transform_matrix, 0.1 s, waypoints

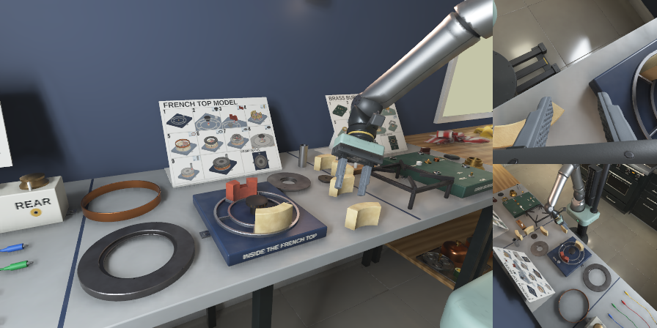R 374 199 969, -38 48 -79, 48 83 28, 47. Base. Camera -44 668 1236, 85 -39 -34, -42 -91 1
matrix: -0.790 0.480 -0.381 0.374 0.272 0.832 0.484 0.199 0.549 0.279 -0.788 0.969; gripper: 0.047
base: 0.000 0.000 0.000

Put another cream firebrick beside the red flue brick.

matrix: -0.207 0.965 -0.164 0.369 0.599 0.257 0.758 0.142 0.774 0.059 -0.631 0.975
